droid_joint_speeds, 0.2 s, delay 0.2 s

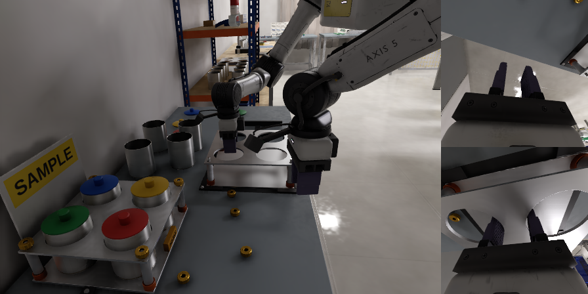R joints 32 2 -64 80 31 -94 70, 410 63 80, -4 0 -100, -14 -99 0, 44. L joints 73 89 -116 122 63 -55 43, 279 454 178, 0 0 -100, 0 -100 0, 29. Torso joints 536. Base. Camera 421 908 471, 3 -91 -42, -100 0 -5

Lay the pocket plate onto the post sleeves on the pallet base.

[0.00, 0.02, 0.01, 0.01, 0.00, 0.00, -0.01, 0.63, 0.00, -0.01, 0.00, 0.00, 0.00, 0.00, 0.01, 0.69, 0.000, 0.000, 0.000, 0.00]
